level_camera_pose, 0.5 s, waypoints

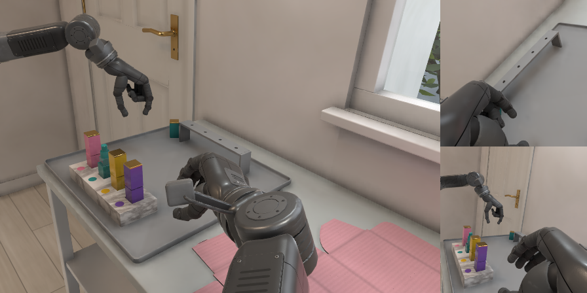R -40 313 461, -54 70 47, 10 -50 86, 36, tips 15 21 124, 21 72 125, 4 72 125, -12 73 122, -28 75 109. L -202 344 882, 4 99 -12, -93 -1 -38, 22, tips 15 -21 124, 15 -73 125, 7 -44 74, -10 -40 66, -22 -39 60. Base. Camera 472, 2 44 90, 100 -5 0
R490578365446570547510450586036t500500500i500500500m500500500r500500500l500500500 L450586470504599488407499462022t500500500i500500500m500500500r500500500l500500500 B500500500

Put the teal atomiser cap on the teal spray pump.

R490578365446570547511450586037 L455587479512599488429500429021i500501500
